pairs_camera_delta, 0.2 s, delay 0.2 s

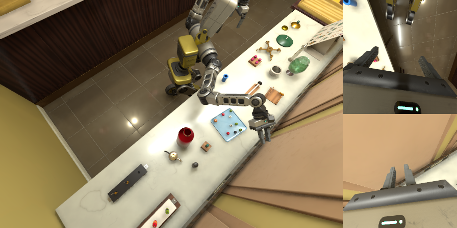R 471 132 801, 29 94 17, -94 31 -16, 23. L 449 -665 1135, -3 38 92, -29 -89 35, 110. Base. Camera 1905, 4 -38 -92

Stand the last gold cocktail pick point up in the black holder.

R: position x=+54 y=-59 z=+20 rotation rx=-0.9 ry=-7.2 rz=-2.1 | L: position x=+0 y=+0 z=+0 | base forward=+0 left=+0 turn_left=+0.0
